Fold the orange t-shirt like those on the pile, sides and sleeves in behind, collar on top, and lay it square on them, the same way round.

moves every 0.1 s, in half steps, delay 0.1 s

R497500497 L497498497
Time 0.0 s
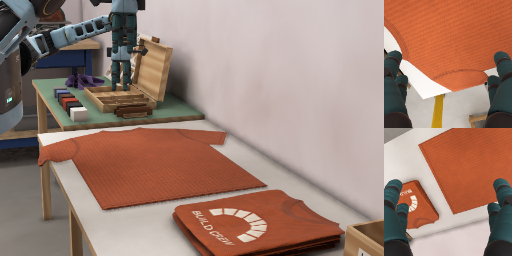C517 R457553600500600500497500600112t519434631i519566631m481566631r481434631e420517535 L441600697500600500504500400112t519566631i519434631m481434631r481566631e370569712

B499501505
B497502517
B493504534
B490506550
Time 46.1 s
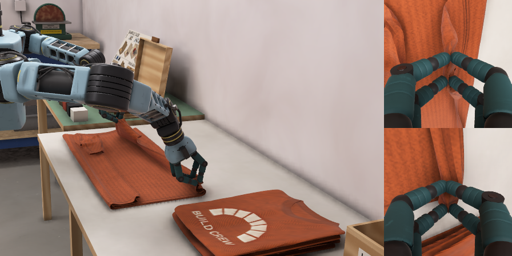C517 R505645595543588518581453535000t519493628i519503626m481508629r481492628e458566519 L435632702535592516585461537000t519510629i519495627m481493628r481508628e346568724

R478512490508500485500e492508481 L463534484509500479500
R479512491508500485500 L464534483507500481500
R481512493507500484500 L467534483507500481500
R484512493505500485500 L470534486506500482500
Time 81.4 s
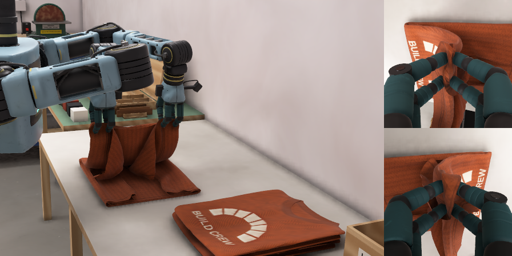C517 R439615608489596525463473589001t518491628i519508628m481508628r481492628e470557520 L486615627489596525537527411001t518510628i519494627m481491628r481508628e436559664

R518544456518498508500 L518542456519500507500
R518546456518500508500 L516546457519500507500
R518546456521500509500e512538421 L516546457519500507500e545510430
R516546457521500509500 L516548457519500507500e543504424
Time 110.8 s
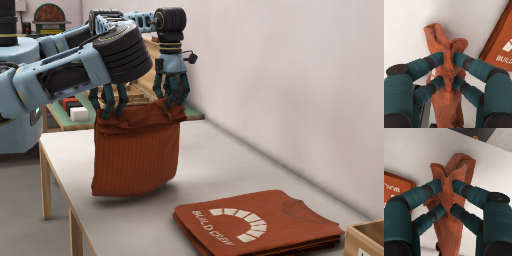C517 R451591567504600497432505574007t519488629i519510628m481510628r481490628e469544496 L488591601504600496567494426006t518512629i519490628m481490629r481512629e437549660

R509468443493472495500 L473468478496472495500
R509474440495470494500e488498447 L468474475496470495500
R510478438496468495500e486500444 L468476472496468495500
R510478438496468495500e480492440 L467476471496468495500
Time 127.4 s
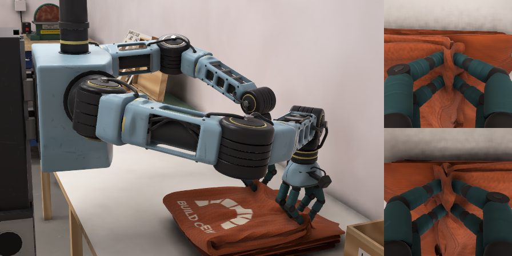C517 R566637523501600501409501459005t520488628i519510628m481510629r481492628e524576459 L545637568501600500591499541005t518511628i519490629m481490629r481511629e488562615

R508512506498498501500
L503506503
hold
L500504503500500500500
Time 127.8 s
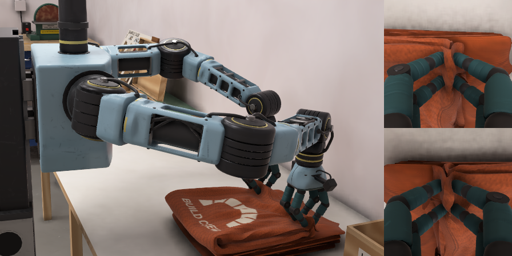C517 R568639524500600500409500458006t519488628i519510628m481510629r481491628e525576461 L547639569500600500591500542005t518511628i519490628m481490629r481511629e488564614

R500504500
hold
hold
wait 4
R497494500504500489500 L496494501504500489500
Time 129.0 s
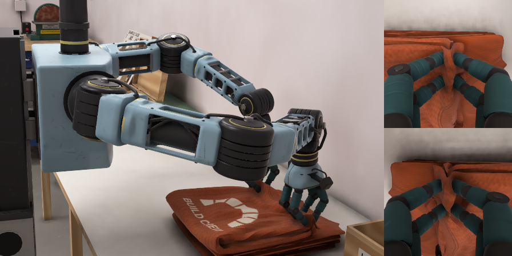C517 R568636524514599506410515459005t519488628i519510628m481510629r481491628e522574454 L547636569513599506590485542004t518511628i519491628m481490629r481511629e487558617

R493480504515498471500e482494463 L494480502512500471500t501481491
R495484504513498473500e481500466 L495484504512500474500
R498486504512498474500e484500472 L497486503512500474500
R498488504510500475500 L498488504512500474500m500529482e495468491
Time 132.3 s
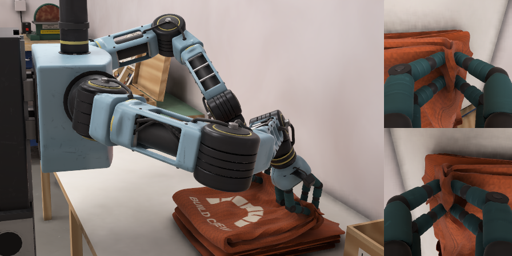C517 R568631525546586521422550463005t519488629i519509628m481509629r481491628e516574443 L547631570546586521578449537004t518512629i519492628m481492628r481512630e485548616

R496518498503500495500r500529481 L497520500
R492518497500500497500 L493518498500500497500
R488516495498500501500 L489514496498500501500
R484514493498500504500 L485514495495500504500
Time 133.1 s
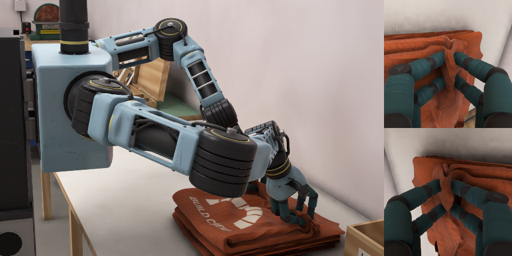C517 R565637523544588520421548463005t519488629i519509628m481509629r481491628e515576441 L544637568544588520579452537004t518512629i519492628m481492628r481512630e486551615

R492508497490500522500 L492506497490500522500
R493506498488500526500 L494506500487500527500i500529481m500529481
R496506498486500530500 L497506500486500530500
R496506498486500530500 L497506500486500530500
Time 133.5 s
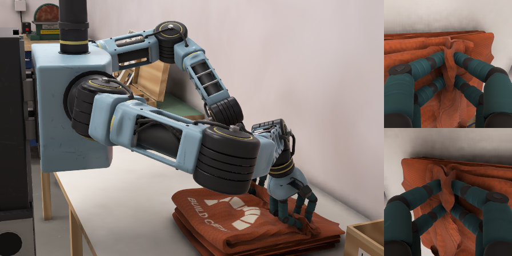C517 R564638522532593515415536461005t519488629i519509628m481509629r481491628e517576444 L543638568532594514585465539004t518512629i519491629m481491629r481512630e486553617

R496506498486500530500 L497506500486500530500
R497506500487500527500 L497506500487500527500
R498506501487500527500i500472482 L498506501488500526500
R498508501487500525500 L498506501488500523500
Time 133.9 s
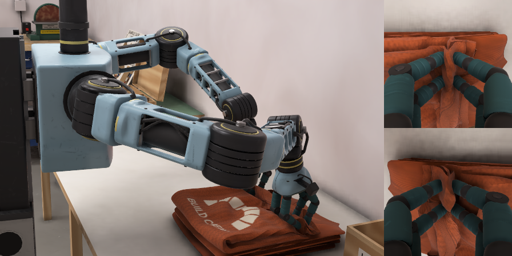C517 R564639522518598508411519459005t519488629i519509628m481510629r481491628e520575450 L543639568517598508589481541004t518511629i519491629m481491629r481512630e487557617

R497508500487500525500r500528482 L498506501488500523500
R497508500488500523500 L498508501490500525500
R497508500488500523500 L496508501491500523500
R497508500492500518500i500471481 L496508501493500516500
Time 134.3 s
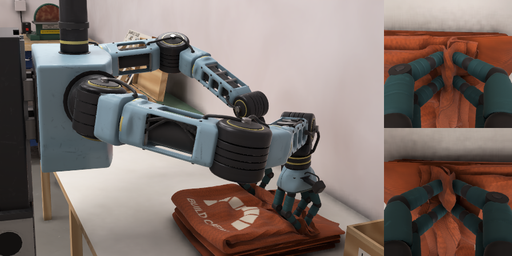C517 R564639522505600502409505458005t519489628i519510629m481510629r481491628e523575455 L543639568505600502591495542004t518511629i519490629m481490629r481511629e487561617

hold
Rm500470480
hold
L494508500500500503500
L494508500
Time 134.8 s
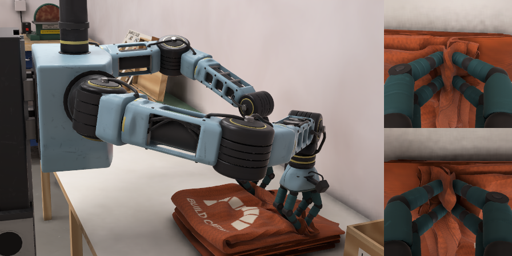C517 R564639522501600500409501458005t519489628i519510629m481510629r481492628e524576457 L543639568502600500591499542004t518511628i519490630m481490630r481511629e487562617

hold
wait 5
R499504498 L498504501
R503502500t500518491i500472483m500471482r500526484 L503502503t500482491i500528482m500528482r500471482
R508502503t500516493i500475486m500474485r500523487 L507502505t500486494i500524487m500523487r500475487
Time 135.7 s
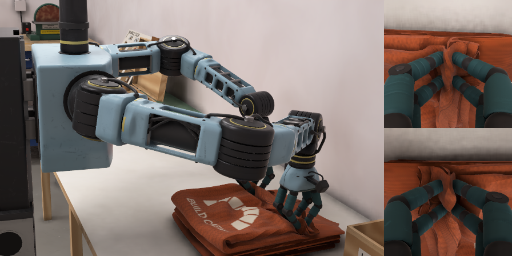C517 R564639522501600500409501458005t519489628i519510629m481510629r481492628e524576457 L543639568501600500591499542004t518511628i519490630m481490630r481511629e488562616

R515504505t500515494i500476487m500476486r500522488 L512504508t500487495i500521488m500521488r500477488
R519504507t499510496i500482491m500482491r500516493 L516504510t500491497i500515492m500515492r500483492
R522504510t499500500i500497498m500497498r500501500 L520504511t500501500i500502498m500502498r500497498
R522504510t500494502i500507502m500507502r500491503 L522504510t500507502i500493501m500493501r500506501
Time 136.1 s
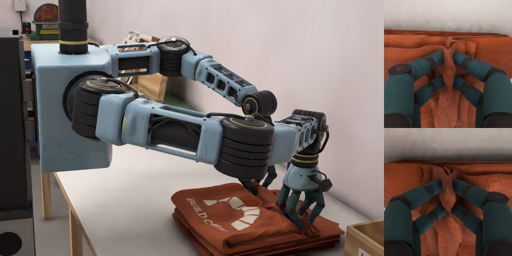C517 R566639523500600500409500458006t519488629i519510629m481510629r481491628e525576460 L545639569500600500591500542005t518511629i519490630m481490630r481511629e488563615

R522504510t500490502i500511502m500511502r500487503 L522506510t500510502i500489502m500489502r500510502
R519504510t500491502i500512502m500511502r500487503 L519504510t500510502i500488502m500489502r500510502
R518502508t500492500i500512501m500511500r500488501 L516502510t501510501i500488501m500488501r500511501
R515500508t500496500i500510501m500509500r500494500e507496520 L513500510t500505500i500490500m500490500r500506500
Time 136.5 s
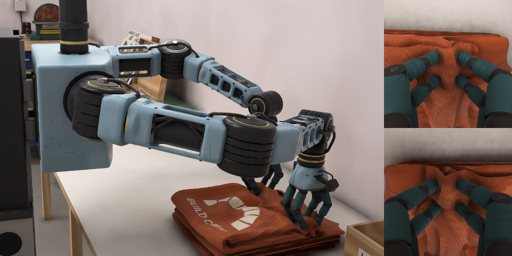C517 R570639524500600499409499458026t519479631i519521631m481521631r481479631e526576463 L549639570500600499591500542026t518522631i519480631m481479631r481521631e489564613

R515500508t500496500i500510500m500509500r500496500e506494519 L512500508t500503500i500490500m500490500r500505500
R514500507t500498500m500507500 L512500508i500492500m500493500r500502500
R514500507t500496500i500507500m500507500r500497500 L514500507t500503500i500492500m500493500r500503500
R511502506i500505500 L511500506
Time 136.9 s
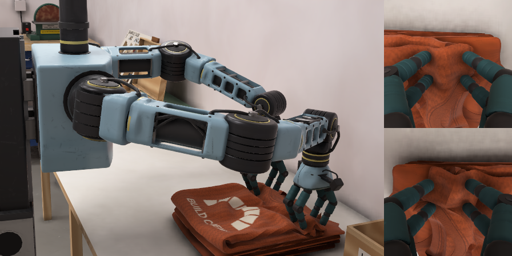C517 R572639526500600499409499458041t519474631i519531631m481531631r481474631e526575466 L551639571500600500591500542040t518526631i519469631m481469631r481526631e489565612

R511502506t500495500i500505500m500506500r500495500 L510500505t500505500i500494500m500495500r500505500
R511502506m500504500 L510500505i500496500
R511502506t500496500i500503500m500504500r500495500 L510500505t500504500i500496500m500496500r500505500
R510502505m500501500 L508500506t500503500i500498500m500498500
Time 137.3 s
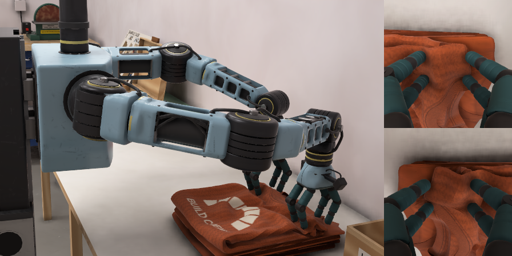C517 R574639526500600499409499458051t519469631i519537631m481537631r481470631e527575468 L553639572500600500591500542051t518531631i519464631m481464631r481530631e490566611

R510502505t500496500i500502500m500502500r500495500 L507500505t500504500i500497500m500497500r500504500
R507500505m500501500r500497500 L507500505i500498500r500503500
R507500505t500496500i500501500m500501500r500496500 L505500503t500504500m500497500r500504500
L504500505i500501500
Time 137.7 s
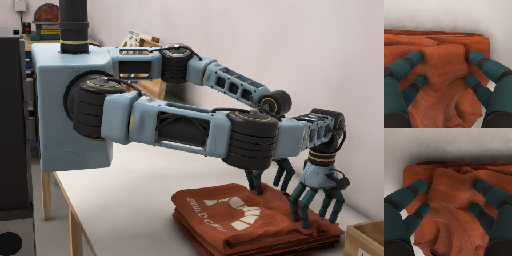C517 R576639527500600499409499458058t519465631i519540631m481540631r481466631e527575469 L555639573500600500591500542057t518535631i519461631m481461631r481534631e490567609

R505502503i500499500m500499500 L503500503i500502500m500499500
Ri500498500m500498501 Lm500501500
Ri500497500m500497501 L500500503m500502500r500501500
Rm500496501 Lm500503500
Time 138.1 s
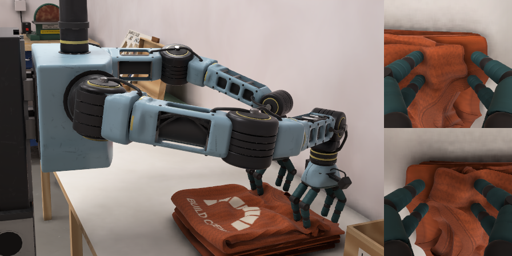C517 R577639527500600499409499458061t519463631i519541631m481541631r481464631e527575470 L556639573500600500591500542059t518537631i519462631m481459631r481536631e490567609

Ri500496500 Lm500503500
Ri500496500m500496500 L498500501m500503500
Ri500496500 Lm500503500
Ri500496500m500497500
hold
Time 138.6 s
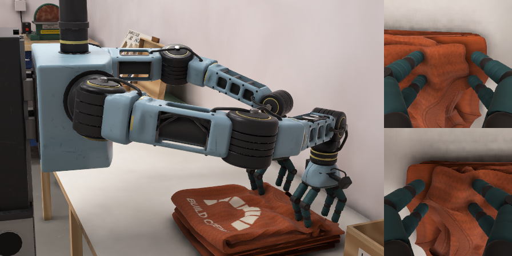C517 R577639528500600499409499458058t519463631i519537631m481536631r481464631e527575470 L556640573500600500591500542058t518537631i519462631m481463631r481537631e490567609

Ri500497501 Lm500502500
hold
Rm500501500
hold
R500500500i500499500m500502500 L498498501
R498494501i500499500 L498490501
R498484501i500501500 L497482500
R497472500m500502500 L496470501
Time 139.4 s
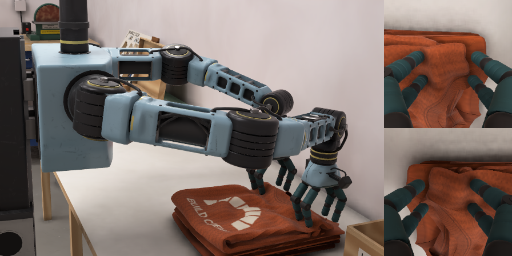C517 R577638528500600499409500458056t519463631i519536631m481536631r481464631e527575470 L556638573500600500591500542058t518537631i519462631m481463631r481537631e490566609

R497462497 L493462501
R495454494m500501500 L490454503m500499500
R493450492 L487452503m500499500
R492452491i500501500 L485452505
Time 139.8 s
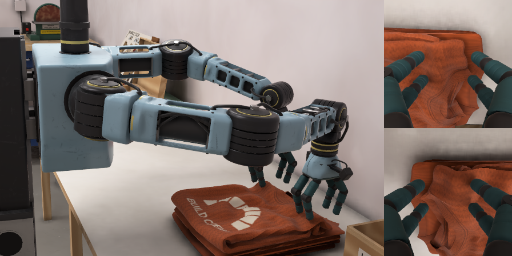C517 R577633527500600500409500458057t519463631i519536631m481537631r481464631e527573469 L555633573500600500591500542058t518537631i519462631m481464631r481537631e489564610

R491456489 L484456506
R494464490 L487464506
R493472492 L488472505
hold
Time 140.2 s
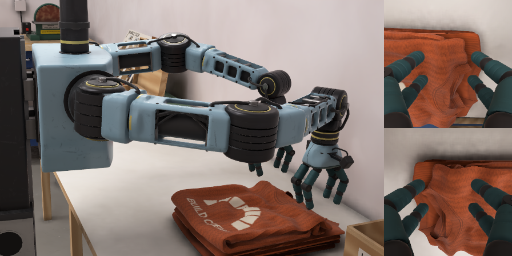C517 R576626525500600500409500458057t519463631i519537631m481537631r481464631e527570466 L553626574501600500591500542058t518537631i519462631m481463631r481537631e488559614

R497490497
hold
R497498500
L496498501
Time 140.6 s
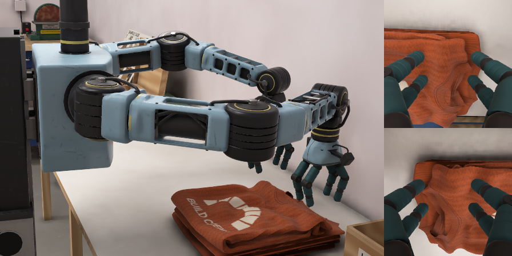C517 R576625525500600500409500458057t519463631i519537631m481537631r481464631e527570466 L553625574500600500591500542058t518537631i519462631m481463631r481537631e488558614

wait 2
Rt500499500i500501500r500498500 L497500500t500501500i500499500m500499500r500501500
R494504502500500503500t500498500m500501500 L497504497500500503500r500502500
R493508504498500504500t500497500i500502500m500502500r500497500 L496510493497502505500t500503500i500498500m500497500r500503500
R490514506497500508500t500498500i500502500 L497514487495502510500t500502500m500498500
R487518509495500510500t500498500i500503500m500503500r500497500 L497518484494500511500t500503500i500498500m500497500r500503500
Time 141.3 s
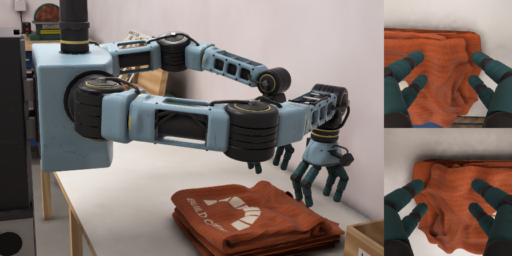C517 R575625525499600499409499458060t519462631i519538631m481538631r481462631e527570466 L553625574499600499591501542060t518538631i519462631m481462631r481538631e488559613

R486520512495500512500 L498520483495500512500i500498500r500502500
R485522510493500514500t500497500i500503500m500503500r500497500 L497522481495500512500t500502500i500497500m500497500r500503500
R485522510493500514500t500498500 L497524481495500512500r500502500
R485522510493500514500t500497500i500503500m500503500r500498500 L497522481495500512500t500502500i500497500m500497500r500503500
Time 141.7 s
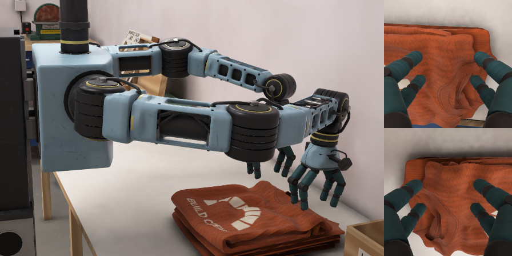C517 R573629526492600496410491458066t519459631i519541631m481541631r481459631e528572471 L553629570491600496591510541065t518541631i519459631m481459631r481541631e490564607

R486518512496500511500r500498500 L496520483495500510500t500502500r500502500
R488518508495502510500 L495518485495500510500
R491520505 L495520491
R494524502 L496524495
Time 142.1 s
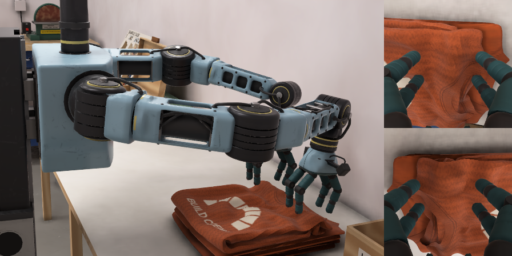C517 R571633528485599493410483459070t519457631i519543631m481543631r481457631e528574475 L553633567485599493590517541069t518543631i519457631m481457631r481543631e491568601

R496524501 L496526498
R496524501e501504507 L496524501
R496520501 L497520503
R498516501 L497516503
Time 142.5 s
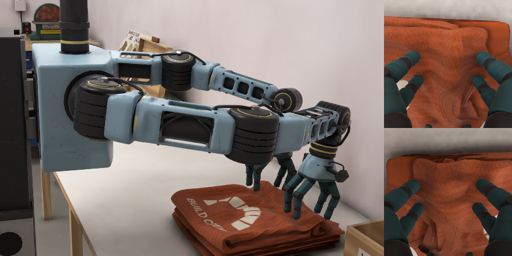C517 R571637528484598492410483460070t519457631i519543631m481543631r481457631e528575475 L553637567484598492590518541070t518543631i519457631m481457631r481543631e491570600

R498512501 L497512503
R497510500 L496510501
L496506501
hold
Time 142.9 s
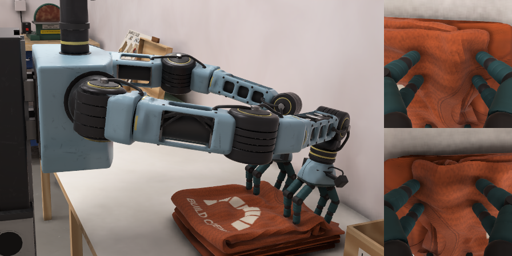C517 R571639528484598492410483460070t519457631i519543631m481543631r481457631e528576476 L553639567484598493590517541070t518543631i519457631m481457631r481543631e491571600

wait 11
Lt501501499
hold
hold
Lr500501499
Lt499500500
hold
Lt499499501
Lr500500501
hold
hold
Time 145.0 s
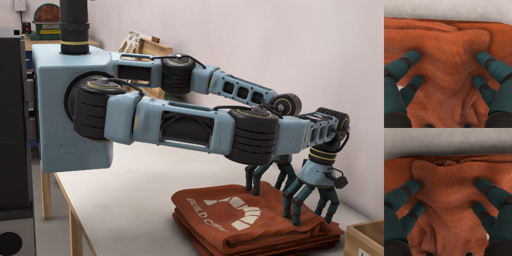C517 R571639528484599493410483460070t519457631i519543631m481543631r481457631e528576476 L553639567484598493590517541070t519543631i519457631m481457631r481542630e491571600

hold
hold
hold
Lt501500500
hold
hold
Lr500499499
hold
Lt500501499
hold
Lr500501500
Lt499500500
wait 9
R498502501 L496502501
R498504501 L496504501
hold
Lt500500501r500500501
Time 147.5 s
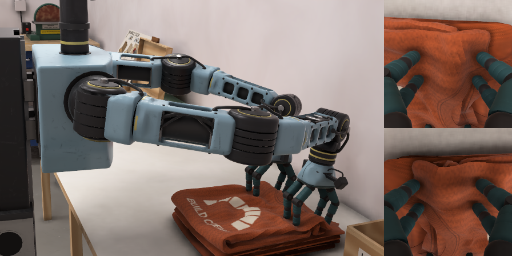C517 R571640528484598493410483459070t519457631i519543631m481543631r481457631e528576476 L553640567484598493590517541070t518543631i519457631m481457631r481543631e491572600

L496502501
Lt501500501
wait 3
Rr500500499
R496500501
R496502501 L496504501t500500499r500501500
R497504500 L496506501
R497504500
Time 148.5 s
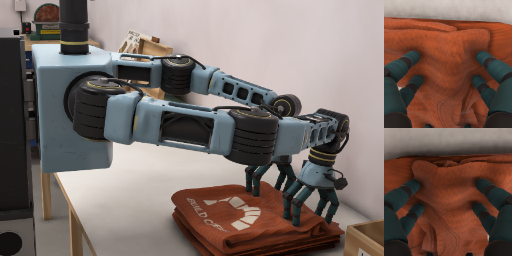C517 R571640528485599493410483460070t519457631i519543631m481543631r481457630e528576476 L553640567485599493590517541069t519543631i519457631m481457631r481543631e491572599

hold
Rr500499501 Lt499500500
hold
Lt499501501
L496504501t500501501r500502500
R498502501
hold
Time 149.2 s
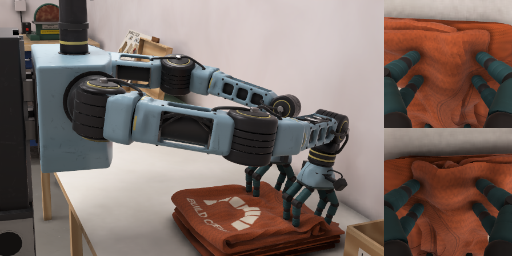C517 R571640528485599493410483460070t519457631i519543631m481543631r481457631e528576476 L553640567485599493590516541069t518543631i519457631m481457631r481543631e491572599

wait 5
Lr500502499
hold
Lr500503500
hold
hold
Lr500501500
Lt501502500
hold
hold
Rr500498500 Lr500500501
hold
hold
Lt500502500r500499500
hold
Rt500498500i500502500m500502500r500496500 Lt500504500i500498500m500498500r500501500
R498502501r500495500 L497504503r500502500
R501502502t500496500i500504500m500504500r500493500 L500504503t499506499i500496500m500496500r500504500
R503502503r500493500 Lt499506499r500504500
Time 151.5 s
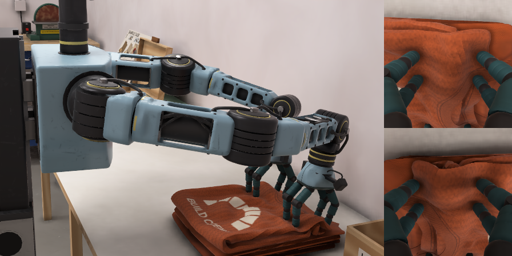C517 R571640528485599493410483459072t519456631i519544631m481544631r481457631e528576476 L553640567485599493590516541072t519544631i519456631m481456631r481544631e491572599

R505500503t500496500i500505500m500504500r500490500 L501504504t499508499i500496500m500496500r500507500
Rm500503500r500490500 L501502504t500506500i500497500m500497500r500508500
R505500503t500496500i500504500m500504500r500488499 L503502503t500506500i500496500m500496500r500510499
Rr500490499 L504500505r500511499
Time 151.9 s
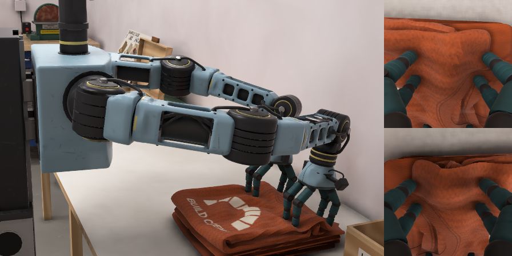C517 R572640528485599493410483459081t519451631i519548631m481548631r481451632e528576477 L554640567485599493590517541084t518552630i519452631m481452631r481546631e491573598

R505500503t500496500i500504500m500505500r500489499 L504500505i500495500m500495500r500512499
R504500505 Lt501499501
R504500505t500496500i500505500m500505500r500490498 L501500504t501500501i500495500m500495500r500510499
R504500505m500503500r500492498 L501500504i500497500m500497500r500509499
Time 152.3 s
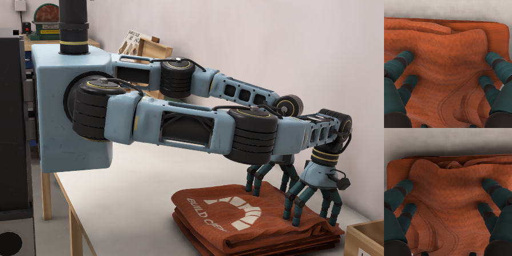C517 R573640529485599493410483459089t519447631i519552631m481552631r481444631e528576478 L555640568485599493590517541091t518554631i519448631m481448631r481555631e491573595

R504500502t500496500i500504500m500504500r500491498 L503500503t500503500i500496500m500496500r500509498
R504500502r500494499 L503500503r500508498
R503498503t500496500i500504500m500504500r500494499 L501500504t500504500i500496500m500496500r500508498
R503498503 L501498504
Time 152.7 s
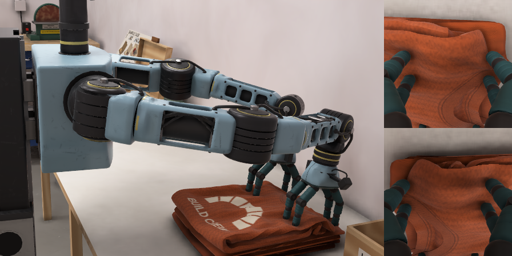C517 R574640529485599493410483459097t519443631i519556632m481556631r481437630e528576479 L556640568484598492590517541097t519557631i519444631m481444631r481561630e491574592

R504498505t500497500i500504499m500504500r500495499 L501498504t500504500i500496500m500496500r500506499
R504498505t500498500i500503500r500497500 L501498504i500497500m500497500
R503498503r500499500 Lr500503500e492514451
R501498502r500501501 Lr500501500
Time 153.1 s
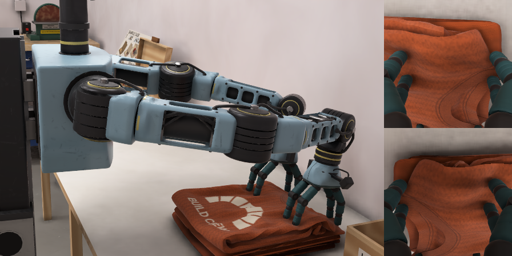C517 R575640530484599493410483459105t519439631i519560631m481560631r481433630e528576481 L557640569484598492590517541106t519561631i519439631m481439631r481566630e491576586

Rr500503501 Lr500499500
Rr500503501 Lr500498501
Rr500504501 Lr500497501
Rr500504501
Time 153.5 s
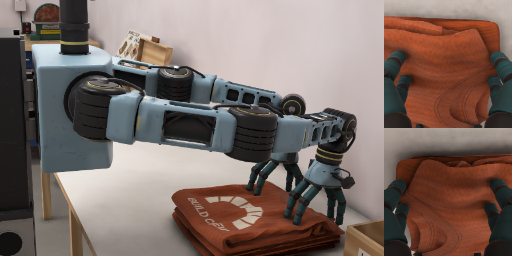C517 R575640530484599493410483459106t519439631i519561631m481561631r481437631e528576481 L557640569485599493590517541107t519562631i519439631m481439631r481566630e490576584

Lr500496501
Rr500503501 Lr500495501
Rr500503500 Lr500495501
Lr500495501
Lr500496501
Lr500496501
R497496500r500499500 L494496502e502494511
R494488500502500496500 L494488502502500496500e510480549
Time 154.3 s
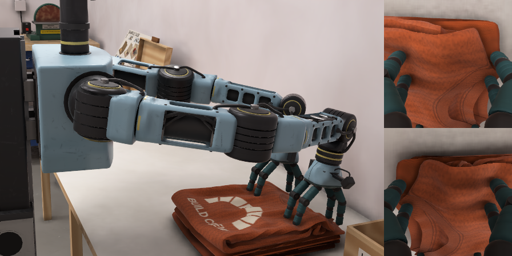C517 R575640530484599493410483460106t519439631i519561631m481561631r481440631e528576481 L557640568485599493590517541107t519562631i519439631m481439631r481561631e490576584

R494478500503500495500 L491478502r500497501e507466576
R492470499503500492500 L489470502502500493500r500500501
R492468499503500492500 L487466500503500492500r500502500
R493466498503500492500 L487466500503500492500
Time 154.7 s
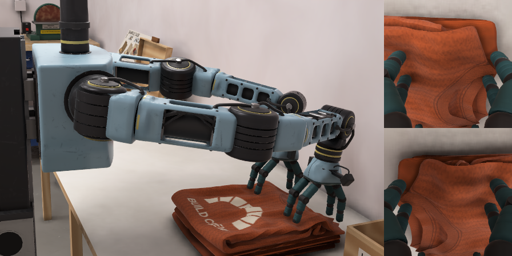C517 R575637530488599494410486459106t519439631i519561631m481561631r481439631e528575477 L557637569487599494590514541107t519562631i519439631m481439631r481559632e491570596

R493468495t500499500i500501500m500501500r500499500 L487470500502500493500i500499500m500499500r500502499
R494470490503500495500 L484470506500500494500
R490468485t500498500i500501500m500502500r500498500 L479468510500500494500t500501500i500499500m500499500r500502500
R489462478503500495500t500499500i500501500 L473462515502500496500i500499500m500499500
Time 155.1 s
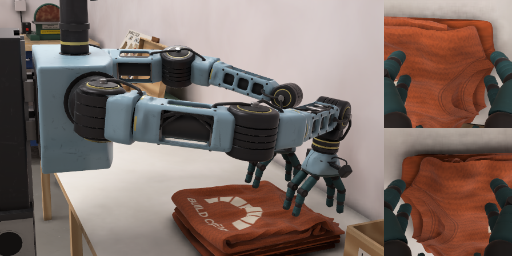C517 R574633529491599496409490459108t519438631i519562631m481562631r481438631e528573474 L556633569491600496590510541107t519562631i519438631m481438631r481561631e491566601

R488456474503500495500t500499500i500501500 L470456518502500496500t500502500i500499500m500499500r500502500
R485452468502500493500i500501500m500501500r500499500 L467450517503500495500i500499500m500499500
R484448466502500493500t500499500i500502500m500501500r500499500 L466448519503500495500t500502500i500498500m500498500r500502500
R486446465t500499500m500501500e490476458 L466446519503500495500
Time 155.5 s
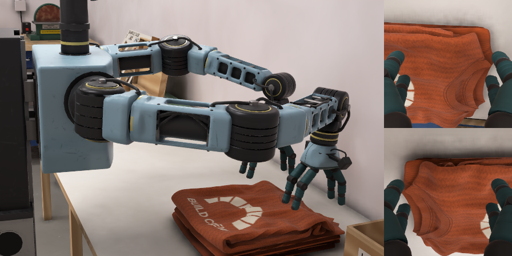C517 R573625524495600497409494459111t519437631i519563631m481563631r481437631e527570465 L552625571495600497591506542111t519564631i519437631m481437631r481563631e488557612

R487448466503500495500t500498500i500502500m500502500r500498500e487476461 L467448520503500495500t500501500i500498500m500498500r500502500
R485450468503500495500i500501500 L469450519502500493500
R485454471t500498500i500501500 L470456518t500501500i500499500m500499500r500501500
R488460474502500496500t500499500m500501500 L473460515502500496500
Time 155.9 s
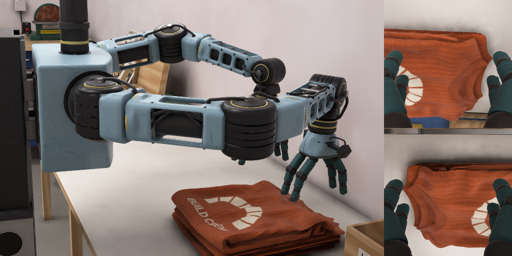C517 R571617519498600499409498459112t519435631i519565631m481565631r481435631e524566458 L547617574499600499591502542112t519565631i519434631m481434631r481565631e484551619

R490468479 L479468513
R494480490500500497500 L487480509
hold
R497496500 L495498504500500500500
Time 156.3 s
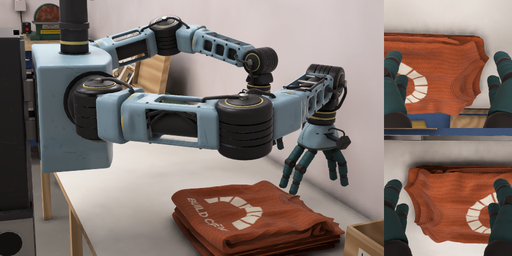C517 R570612515500600500409500459112t519434631i519566631m481566631r481434631e523565455 L544612576500600500591500542112t519566631i519434631m481434631r481566631e483548622

hold
hold
hold
L497498500 B494500500
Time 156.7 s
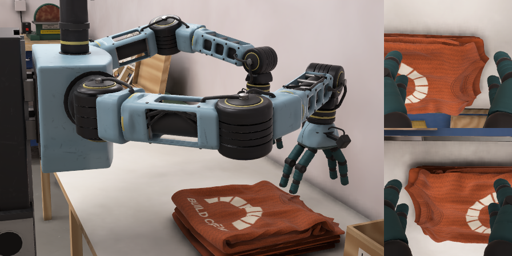C517 R570612515500600500409500459112t519434631i519566631m481566631r481434631e523565455 L544612576500600500591500542112t519566631i519434631m481434631r481566631e482548622

B484499500
B471497500
B459496499
B448496499
